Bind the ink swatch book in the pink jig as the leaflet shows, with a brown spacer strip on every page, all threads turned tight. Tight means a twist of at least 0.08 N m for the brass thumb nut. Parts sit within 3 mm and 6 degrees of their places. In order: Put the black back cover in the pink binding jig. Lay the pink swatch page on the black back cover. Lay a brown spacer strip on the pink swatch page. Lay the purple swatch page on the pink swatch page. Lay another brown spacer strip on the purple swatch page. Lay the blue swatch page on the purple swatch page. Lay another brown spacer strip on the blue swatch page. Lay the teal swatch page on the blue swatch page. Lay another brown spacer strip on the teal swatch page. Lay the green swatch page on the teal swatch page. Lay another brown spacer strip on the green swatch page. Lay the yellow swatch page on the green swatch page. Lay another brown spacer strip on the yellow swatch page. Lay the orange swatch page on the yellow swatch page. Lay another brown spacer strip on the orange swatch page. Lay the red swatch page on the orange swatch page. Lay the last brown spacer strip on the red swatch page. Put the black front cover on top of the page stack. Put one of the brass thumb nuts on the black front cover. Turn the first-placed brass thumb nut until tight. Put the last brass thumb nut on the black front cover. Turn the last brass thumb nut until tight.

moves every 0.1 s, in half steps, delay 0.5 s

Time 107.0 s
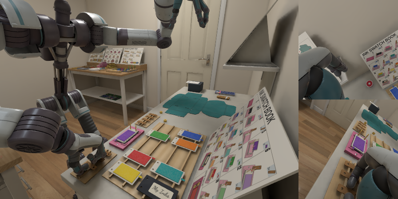C521 R451602349500600500557500582003t524539634i527570636m508554593e337511302 L546481431500600500416500554119t522514652i530370654m506370654e531491541

R500484500t501508497i501493497m500500496
R502466504500502500500m500500496
R509448513m500500496e502478496
R526442536m500500496
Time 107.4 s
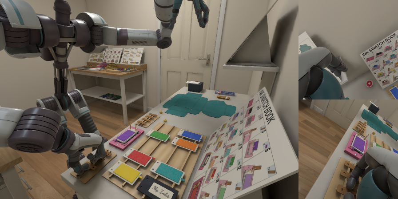C521 R451602349500600500557500582002t524539634i527569636m509554592e337511302 L546482431500600500416500554119t522514652i530370654m506370654e531491541

R542448558
R556468577500502502500m500500496
R565484586
R565498590m500501497e592528499
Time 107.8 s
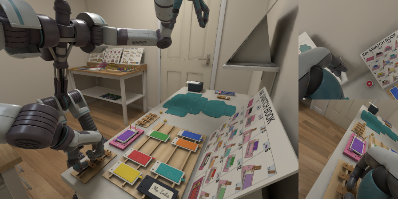C521 R451598349500600500558500582002t524539634i527569636m509554587e336509302 L546482431500600500416500554119t522514652i530370654m506370654e531491541

R565500590e595526503
R565498590500502498500e597526508
R563500590i501494497m500502499e596530513
R561500584500502498500e592528517
